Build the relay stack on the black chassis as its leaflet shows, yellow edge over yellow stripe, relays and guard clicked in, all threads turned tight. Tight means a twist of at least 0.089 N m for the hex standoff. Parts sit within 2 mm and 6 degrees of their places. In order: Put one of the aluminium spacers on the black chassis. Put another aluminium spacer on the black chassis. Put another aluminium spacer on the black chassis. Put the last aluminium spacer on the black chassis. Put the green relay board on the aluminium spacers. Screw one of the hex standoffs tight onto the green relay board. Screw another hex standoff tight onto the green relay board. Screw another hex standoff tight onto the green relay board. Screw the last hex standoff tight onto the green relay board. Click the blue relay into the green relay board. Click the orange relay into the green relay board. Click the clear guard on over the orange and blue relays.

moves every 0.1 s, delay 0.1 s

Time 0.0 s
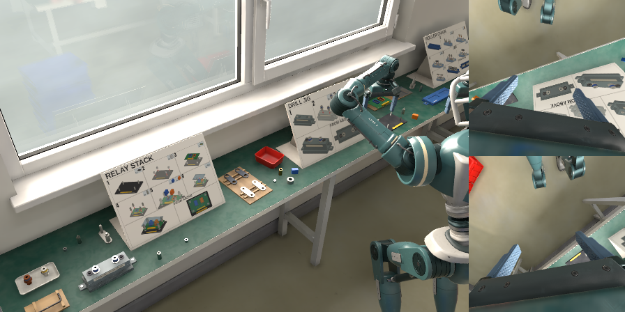C538 R742745639500600499400500492110e810700611 L655745642501600500400501492110e602703590

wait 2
B500502501
B500504502
B499506503
B499508503
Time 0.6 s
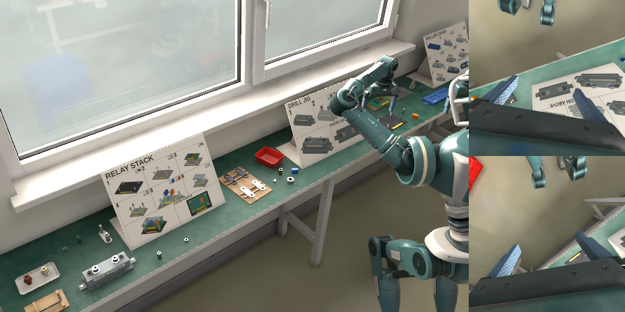C538 R740745639500600499400500492110e808700611 L653745641501600500400501491110e601703590

B499510504
B499512505
B499513506
B499515507
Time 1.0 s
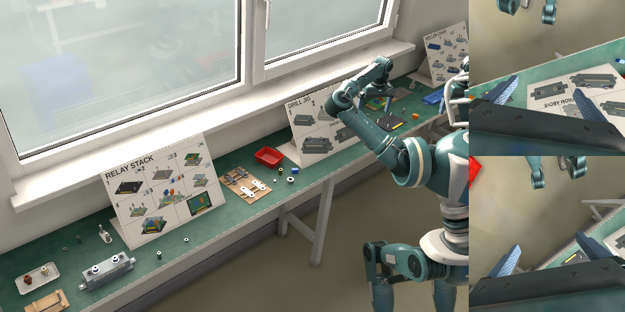C538 R734745638500600499400500490110e802700612 L646745639501600500401501490110e595703587

B499517508
B499519509
B498521509
B498523510
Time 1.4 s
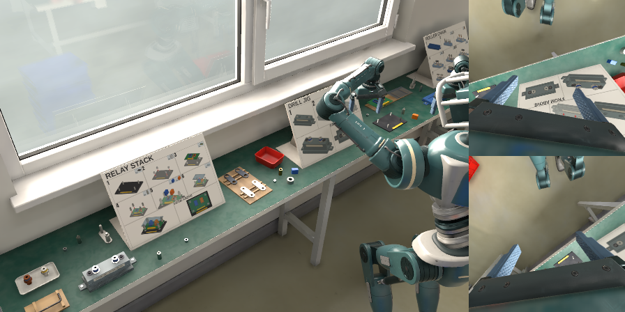C538 R723745638500600499401500488110e793700613 L636745636501600500401501487110e586703583

B498524511
B498526511
B498527512
B498528513
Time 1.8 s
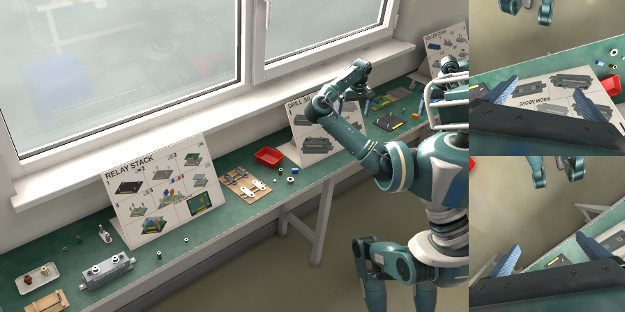C538 R709745636500600499401500485110e779700613 L622745632501600500401501484110e574703577

B497530513
B497531513
B497533514
B497534516
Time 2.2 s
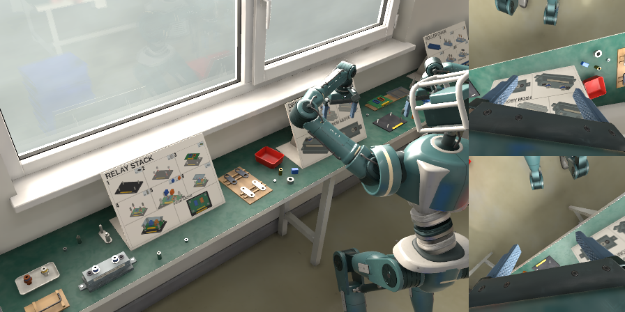C538 R692745633500600499402500481110e763700614 L605745626501600500402501480110e559703569

B497535516
B497536516
B497537516
B497537517
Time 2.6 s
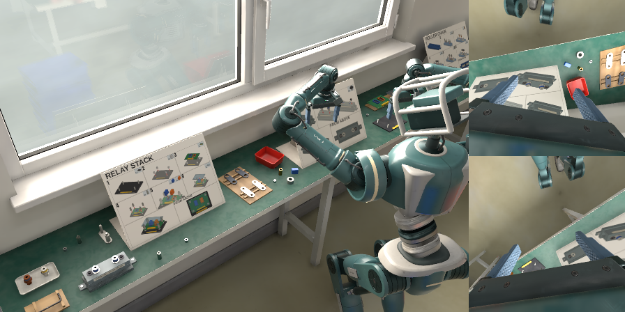C538 R672745630500600499403500476110e744700613 L586745618501600500403501475110e542703558

B497538517
B497539517
B496540518
B496540518
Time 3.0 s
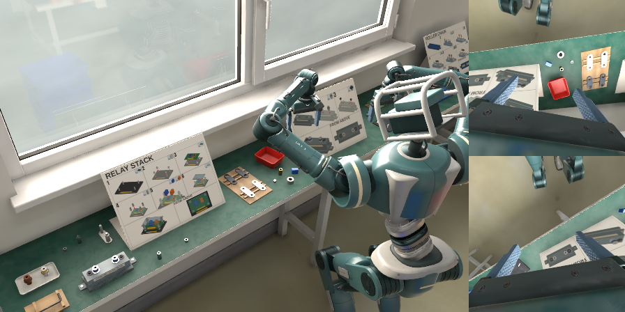C538 R651745624500600499404500471110e724700612 L565745608501600500405501470110e525703547

B496541518
B497541518
B497541519
B496541519
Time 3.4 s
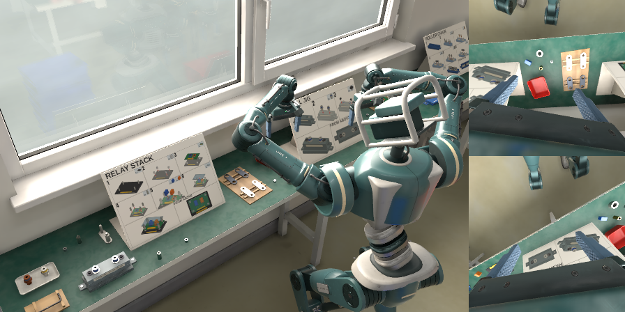C538 R629745618500600499406500466110e702700609 L544745597501600500406501465110e508703533

B496542518
B496542518
B496541518
B496541519
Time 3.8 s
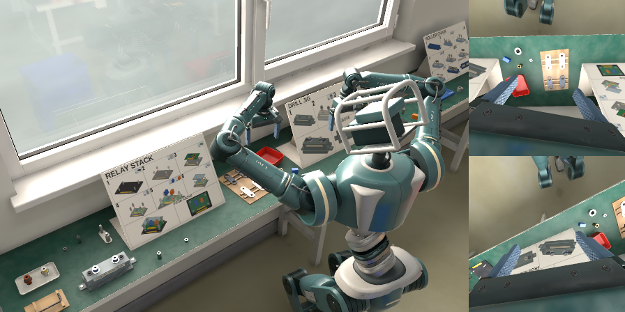C538 R607745610500600499408500461110e681700605 L524745584501600500408501460110e491703518

B497541518
B497540518
B497539518
B496539518
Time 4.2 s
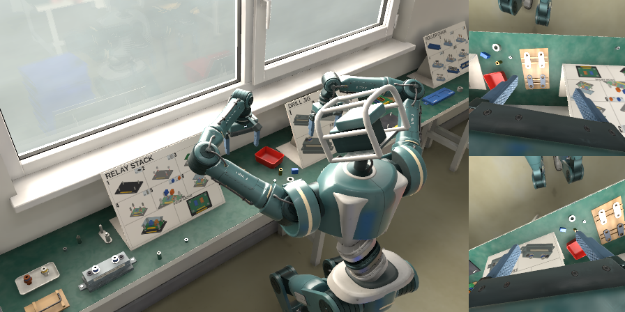C538 R586745601500600499410500456110e660700600 L504745571501600500411501455110e475703503

B496539517
B497538516
B497537516
B497536516
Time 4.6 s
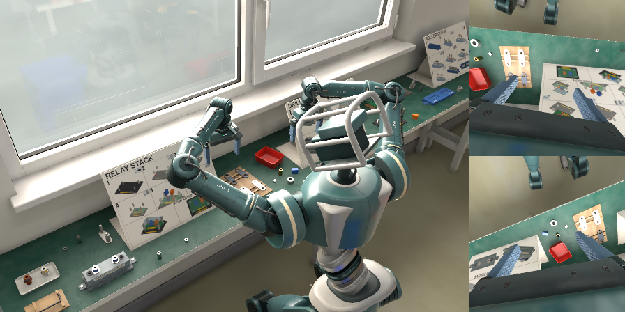C538 R567745591500600499413500451110e641700594 L487745557501600500413501451110e461703488

B497535516
B497533515
B497532514
B497531514
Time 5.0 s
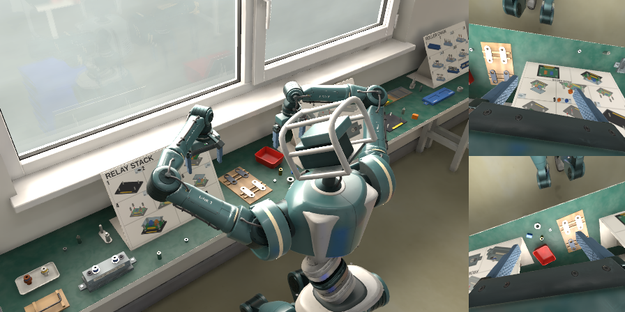C538 R550745582500600499415500447110e624700588 L472745544501600500415501447110e449703474

B498530514
B498529513
B498528512
B498526511
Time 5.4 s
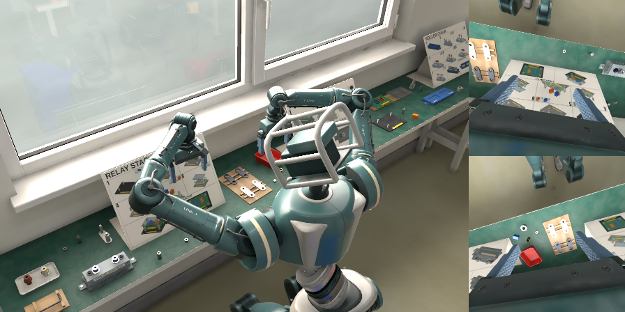C538 R536745573501600499417500444110e610700583 L459745533501600500418501443110e439703462

B498524511
B498522510
B498521509
B498519508
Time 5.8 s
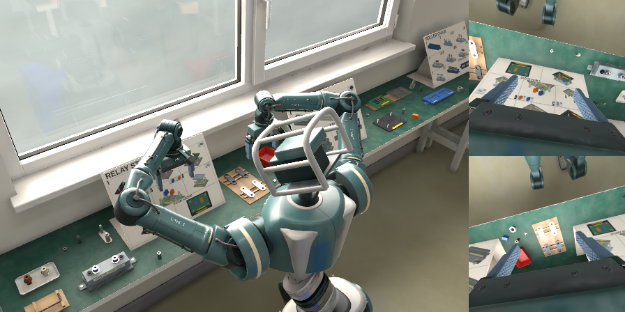C538 R526745566501600499419500442110e599700578 L450745523501600500419501441110e432703452

B499517508
B499515507
B499514506
B499512505
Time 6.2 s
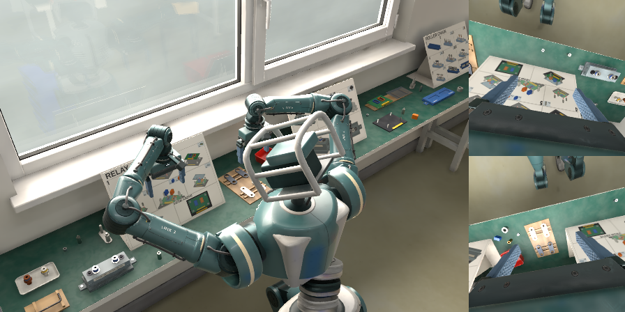C538 R518745561501600499420500440110e591700574 L444745517501600500421501439110e427703445

B499510505
B499508504
B500506503
B500504501
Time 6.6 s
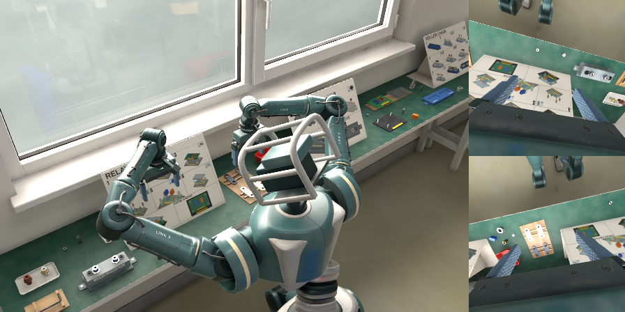C538 R514745558501600499421500439110e587700572 L440745513501600500421501438110e425703441

hold
hold
hold
hold
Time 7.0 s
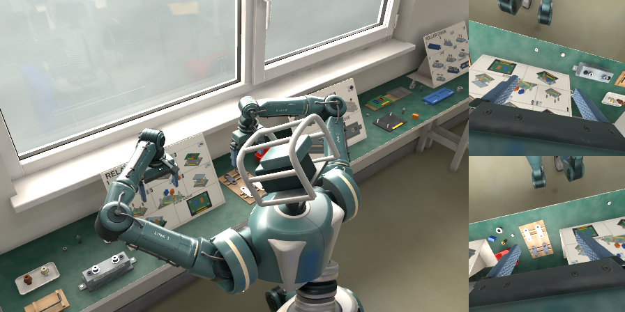C538 R514745558501600499421500439110e587700572 L440745513501600500421501438110e424703441

R501501500 L499501500500500500460
R506504501 L493504498500499501460
R513508503501500500500 L484510496500498501460
R525515505 L471518493501497501460
R535522507 L460524491501497501460
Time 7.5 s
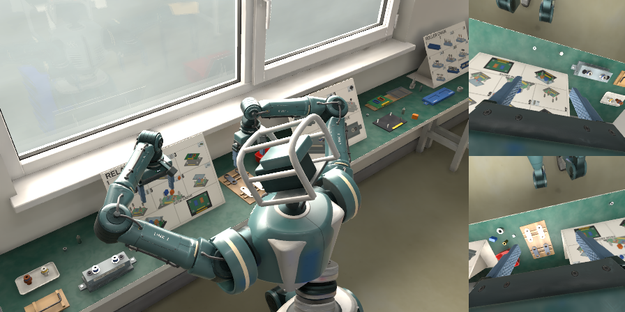C538 R518747559500600500421501439110e593703573 L435748511500600500422500437087e423706438

R541526508 L454528489501496501460
R543527508e546523497 L453528489502496502460e494516482
R544527508e547524493 L452527488502497502464e495514483
R544526508500500500500e546526490 L452526487502498502500e496515485
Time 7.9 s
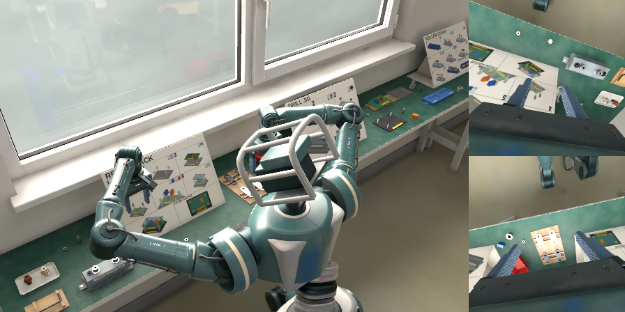C538 R536758562500600500421500439110e612713572 L416760507498600503426500433051e420714431

R543527508 L452525485502499502500e497514485
R542527508 L451524484502501503500
R540525507 L450521485503502503500
R536522506 L449521489503502503500
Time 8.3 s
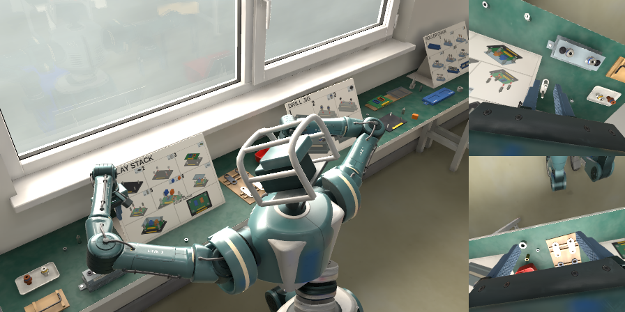C538 R554770565500600500421500439110e631726565 L395770500495600506426500432028e419720425

R526515505 L449521495503500503500
R516509503 L449521501502498503500
R507505501 L449521507502495503500
L450521511502494502500
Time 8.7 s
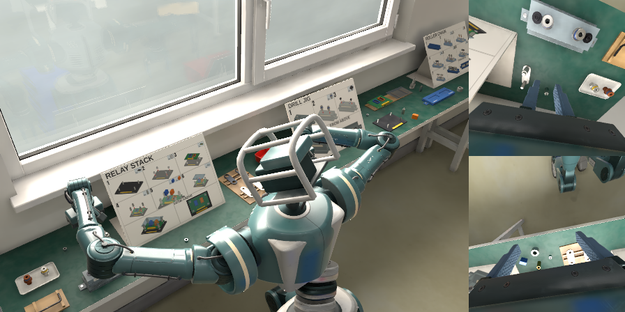C538 R564776567500600500421500439110e638732560 L373779498492599509427500431028e417725432

L456521511501494502500
L461520511501494502500
L469519510501495502500
L479519508501497501500
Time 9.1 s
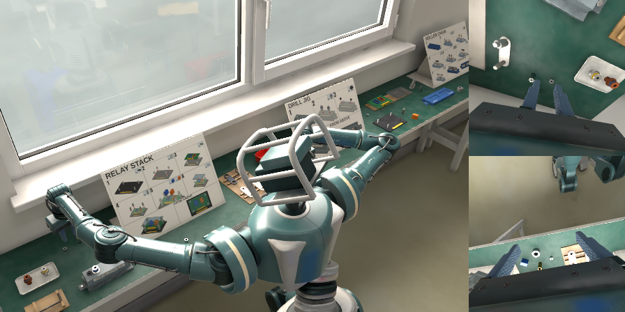C538 R564776567500600500421500439110e638732560 L354788502489599510434500425028e418732451

L489515506
L495509504
L499504503
hold
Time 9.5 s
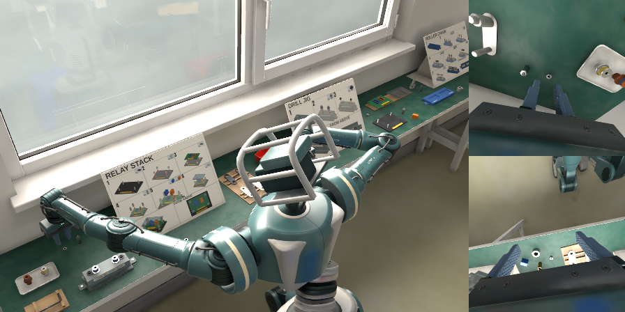C538 R564776567500600500421500439110e638732560 L350794503488599510435500424028e421736459

hold
hold
L500500500
R499500500500500500460 L500499500
R493501497500500500460 L502493499
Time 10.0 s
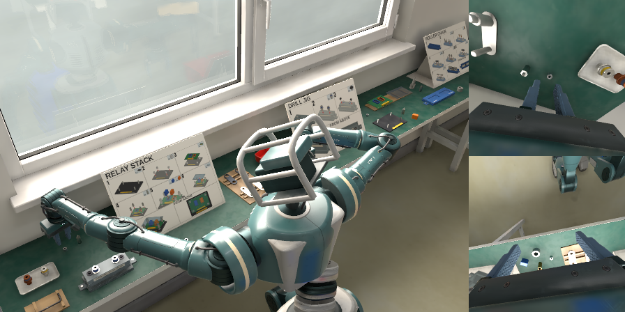C538 R564776567500600500421500439110e638731560 L350794504488599510435500424028e421736459

R486502493500500500460 L506487497
R478502490500501500460 L514487492e491480462
R473503487500501500460 L524491489499500499500
R470504485500500500460e471483519 L530494487
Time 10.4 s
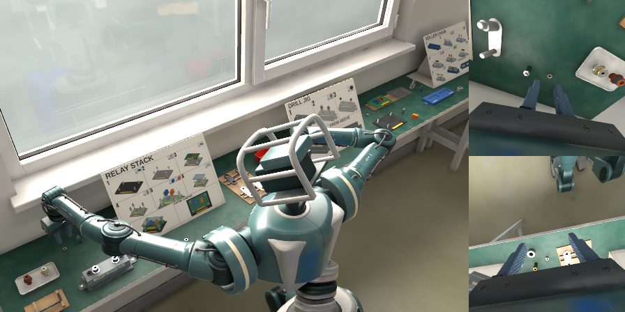C538 R557777564500600500420500439074e630727566 L355789502488599510435500424028e418729445

R464504483500500500460e462480521 L537493485499500498500
R456505480500501500467e450478523 L545493481498500498500
R452506477e443479521 L549493479498500497500
R451506476e439481516 L550493480498500497500
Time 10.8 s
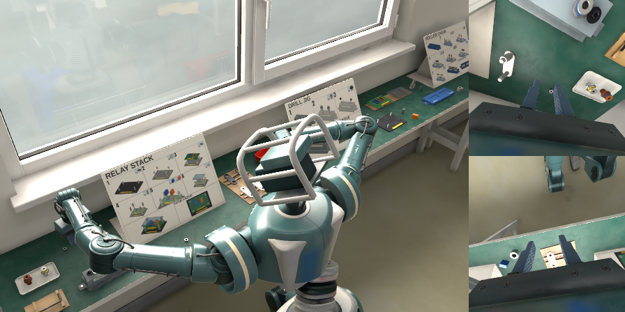C538 R541779556501600500420501440038e609718575 L372786495490599508435499424028e418725426

R452505477499501501500e441487511 L550493480498500497500
R452506477e441491506 L550493480498500497500
R451506477e440493502 L551493479498500497500
R451505477e441495497 L550492479498500497500
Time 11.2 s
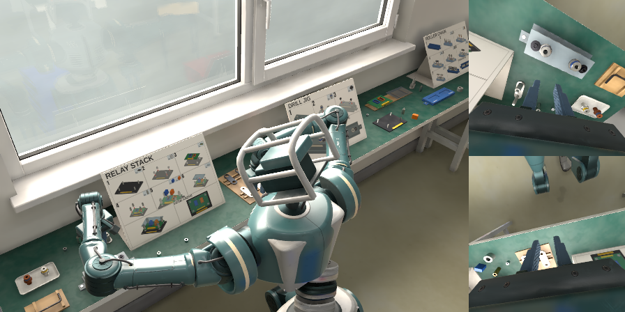C538 R520781546501600500419501441028e583713578 L393783487493600506435500424028e420726411

R451505477500501501500e443498493 L550492480498499497500
R452506477e445501489 L550493480497499497500
R451506477500501501500e447502486 L550493480497500497500
R451506478 L549492480498500497500
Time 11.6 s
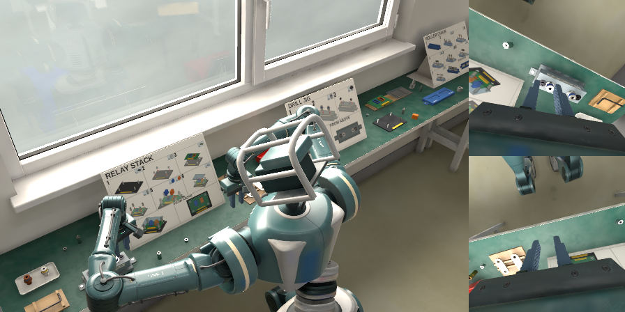C538 R499784536501600500419501442028e559713573 L415780478496600503435500424028e424729401

R451505478 L547492481498500497500
R451505478500501501500 L542494483
R452506478 L531495487499500498500
R452506478 L520497492
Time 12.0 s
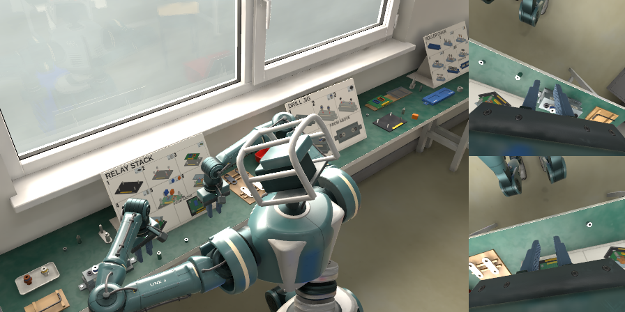C538 R479786526501600500418501443028e538716563 L434777471498600501435500424028e426731396

R453508479 L510498496499500499500
R457511481500501501500
R470514487
R483515494
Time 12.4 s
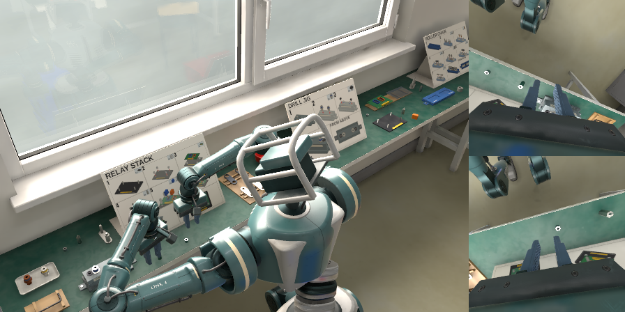C538 R460791517501600500418500443028e524722551 L438777469499600500435500424028e426731396

R493511499
R498506501
R499502501
hold
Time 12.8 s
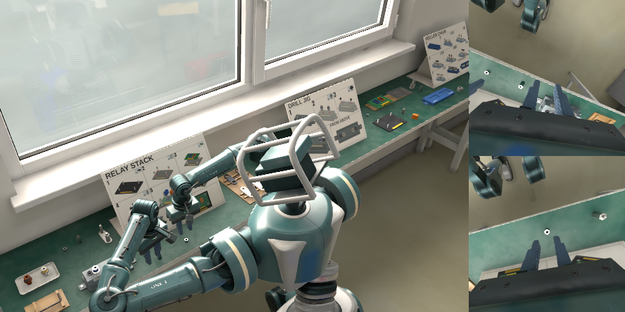C538 R457795516500600500418500443028e523724549 L438777469499600500435500424028e426731396

hold
hold
R501506499
R501513498499500500500e498504499
R501521497
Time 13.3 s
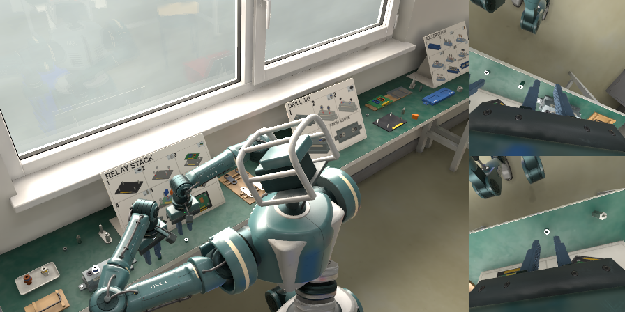C538 R458796516500600500418500443028e522725549 L438777469500600500435500424028e426731396

R501525496
R502522497
R501515498
R500508500
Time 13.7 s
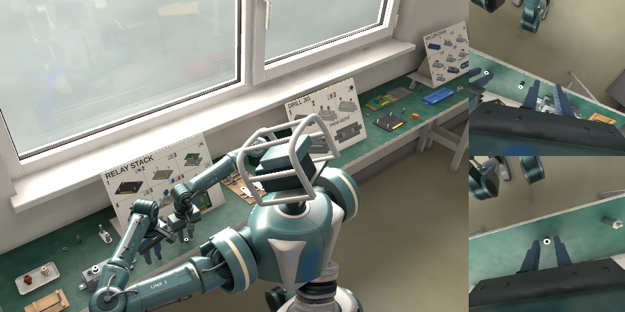C538 R458805515500600499418500443028e521730549 L438777469500600500435500424028e426731396

hold
R500500500
R500499500500500500479
R500499500
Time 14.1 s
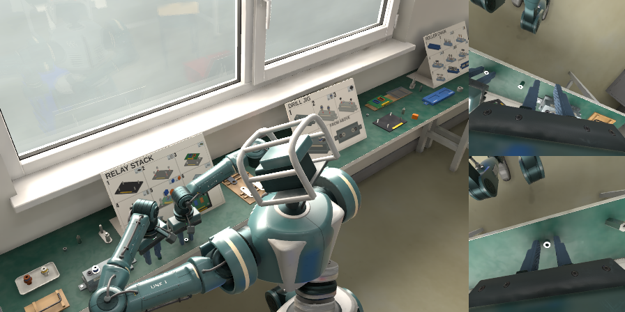C538 R458807515500600499418500443027e521730549 L438777469500600500435500424028e426731396

hold
hold
hold
hold
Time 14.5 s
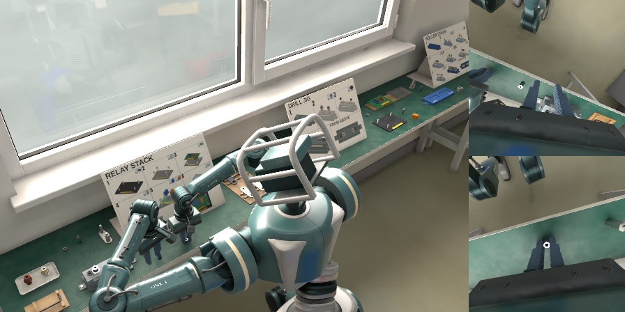C538 R458807515500600500418500443012e521730549 L438777469500600500435500424028e426731396

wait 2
R500496500
R500491500
R500483500
R502475502
R512469509500504499500
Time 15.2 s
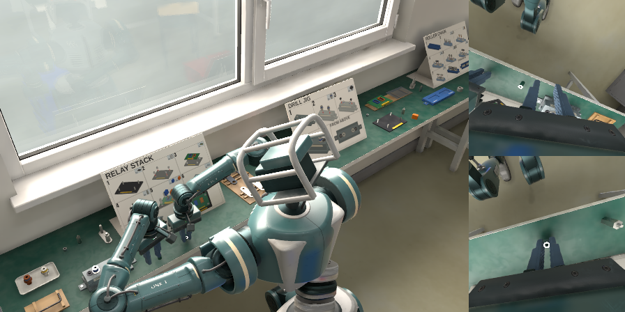C538 R458801515500600500418500443012e522726550 L438777469500600500435500424028e426731396

R524468518500509499500
R534478526500512500500
R541489531500514500500
R543497533500515499500e541487530
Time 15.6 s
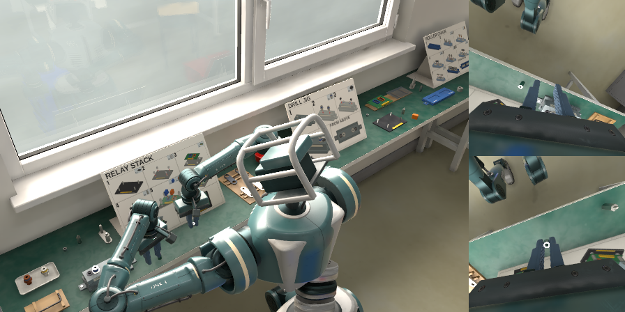C538 R469790523499600500411499455012e535718561 L438777469500600500435500424028e426731396

R543500533500515499500e542489526
R544501533500515499500e546492525
R544501534500515499500e547494522
R544500534500516499500
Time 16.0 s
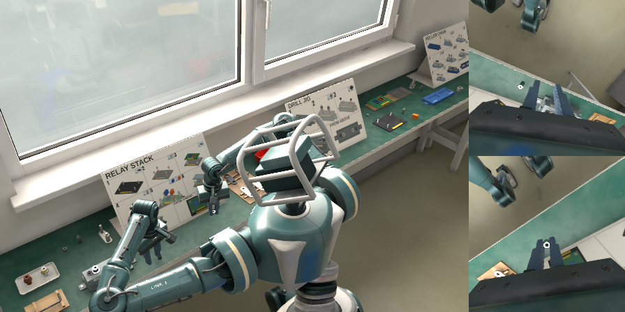C538 R488790537500600500403500476012e554714572 L438777469500600500435500424028e426731396

R543500533500515499500
R543500534500515500500
R544500534500515500500
R544501533500515499500
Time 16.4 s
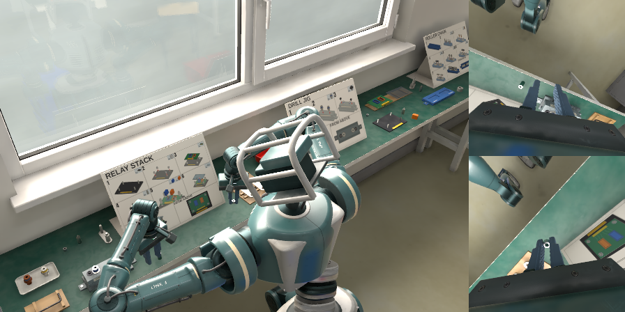C538 R506790552499600499400499499012e577715578 L438777469500600500435500424028e426731396

R543500533500515499500e551502501
R543500533500515499500e551502497
R544500533500515500500e551506494
R544500533501515500500
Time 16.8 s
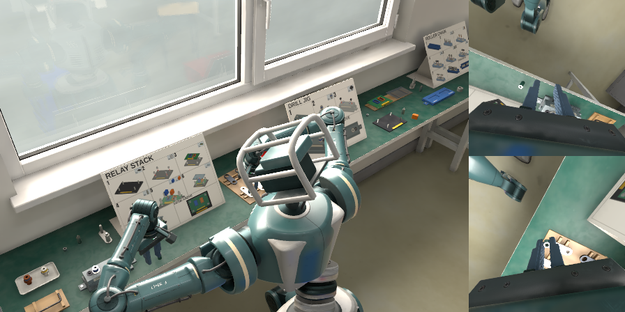C538 R525790566500600499402500521012e599717577 L438777469500600500435500424028e426731396

R544500534501515499500
R543500533500515499500
R543500534500516499500
R544500534500515500500
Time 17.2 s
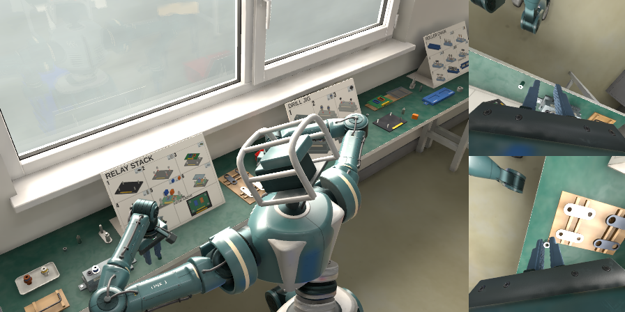C538 R543790580500600499409500542012e619723572 L438777469500600500435500424028e426731396

R544500533500515500500
R543500533501515499500
R543500533501515499500
R543499533500515500500
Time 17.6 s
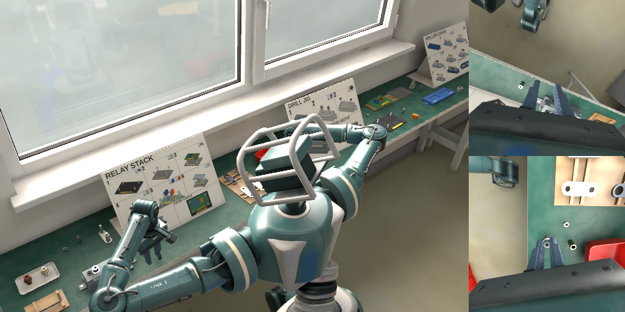C538 R562790594500600500421500561012e632729565 L438777469500600500435500424028e426731396

R543499533500515500500
R543500533500515499500
R543500533500515499500
R543500533501515500500
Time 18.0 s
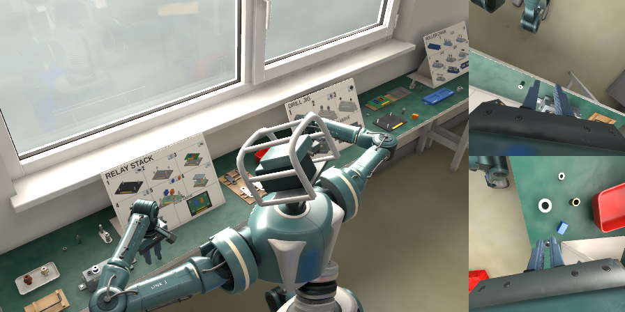C538 R581790608500600499437501577012e638733560 L438777469500600500435500424028e426731396

R543500532501515500500
R540500531500514499500
R535500527500513499500
R525499520501509500500
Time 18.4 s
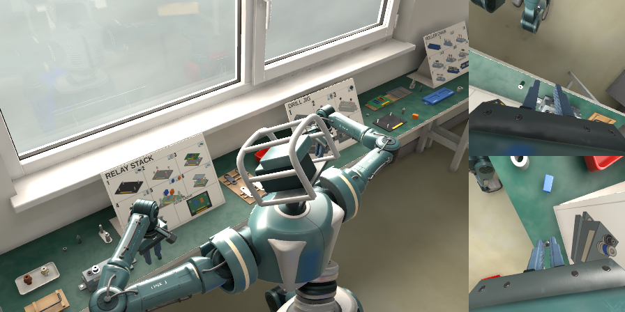C538 R598790622500600499455501589012e638734560 L438777469499600500435500424028e426731396

R516499513501506500500e498496501
R507500506
R502500502
hold
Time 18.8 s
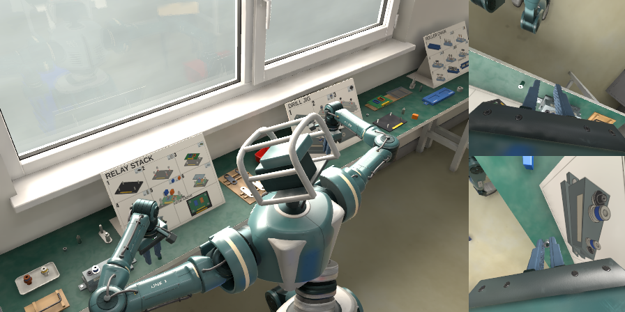C538 R605790626500600500462501592012e638733560 L438777469499600500435500424028e426730396

hold
hold
B500498500
B500495500
B500491500
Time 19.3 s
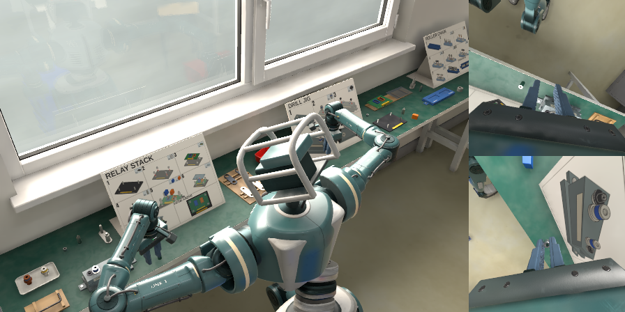C538 R605790627501600500462500592012e639733560 L438777470500600500435500424028e427731396

B500487500
B500483500
B500479500
B500476500
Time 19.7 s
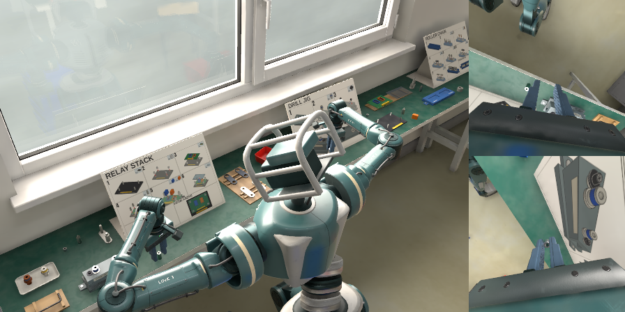C538 R611790631500600500462500592012e644733565 L444777474500600500435500424028e432731401

B500473501
B501471501
B501468500
B500466500
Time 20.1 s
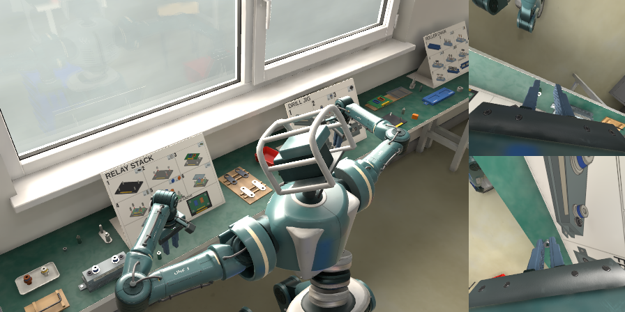C538 R620790639500600500462500592012e654733573 L453777481500600500435500424028e442731408

B500464500
R500500500 L500500500 B500463500
B500462500
B500461501
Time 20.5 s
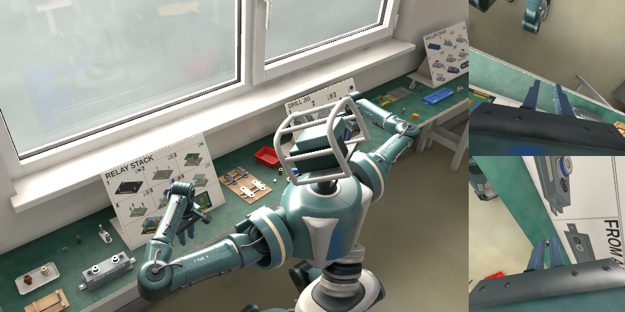C538 R633790649500600500462500592012e666733582 L466777491500600500435500424028e455731418

B501461501
B501461501
B500461500
B500462500
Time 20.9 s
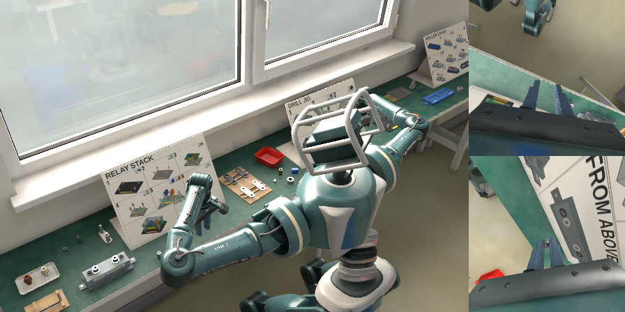C538 R645790659500600500461500592012e679733593 L479777502500600500435500424028e468731428

B500464500
B500465500
B500467500
B500470501
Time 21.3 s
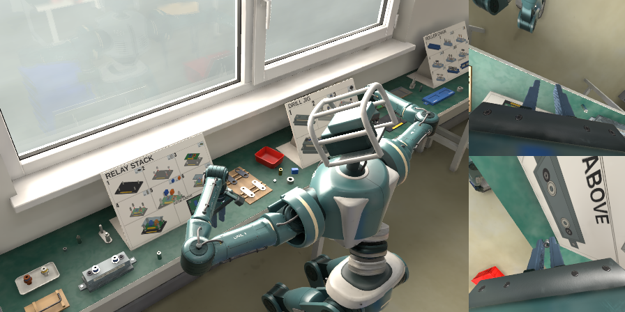C538 R657790669500600500461500592012e691733602 L491777511499600500435500424028e480731438

B501473501
B501475500
B500478500
B500482500
